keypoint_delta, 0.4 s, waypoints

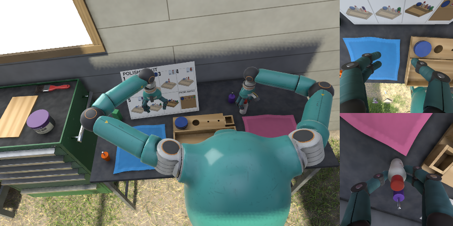R 298 1067 800, 1 100 -1, -85 0 -53, 30, tips 0 -24 145, 12 23 146, -12 23 146. L -185 948 726, 1 100 0, 100 -1 2, 66, tips 0 42 145, 12 -41 146, -12 -41 146. Base. Camera 1141, -10 81 58, 99 12 0

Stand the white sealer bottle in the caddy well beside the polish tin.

R498489500490499492515500509t500510497i500491498m500492498 L491502493494500501503498501t500497500i500504500m500504500 B500500500
